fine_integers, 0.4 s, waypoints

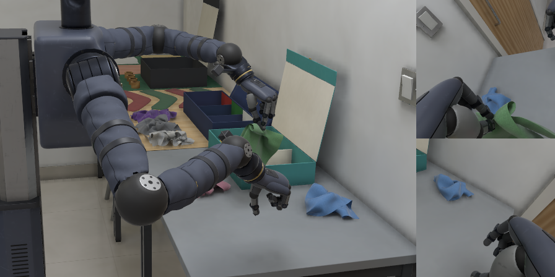R 473 -241 927, 6 26 -96, 99 9 8, 29, tips 15 16 125, 15 77 126, 6 43 74, -10 40 66, -21 39 59. L 559 66 1038, 7 -7 -99, -68 72 -10, 0, tips 14 -37 125, 18 -50 125, 6 -45 63, -10 -43 56, -22 -42 51. Base. Camera -38 -1567 1556, 25 92 -31, 97 -25 2
47305,-24055,92653,-20000,-22157,-3545,2866,1490,1638,12475,1484,7677,12586,649,4331,7435,-993,3983,6648,-2098,3924,5934,55912,6553,103774,-11476,28773,-1488,0,1359,-3723,12509,1785,-5008,12534,642,-4494,6289,-1019,-4298,5551,-2208,-4185,5061,0,0,0

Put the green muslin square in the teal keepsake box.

47302,-24065,92645,-20000,-22157,-3546,2829,1502,1647,12477,1505,7601,12572,650,4306,7412,-996,3982,6648,-2154,3934,5900,58567,11276,104737,-17406,24852,-2071,0,1690,-5491,11917,1969,-3378,11838,643,-4415,6347,-1068,-4254,5599,-2135,-4101,5136,0,-3,-1
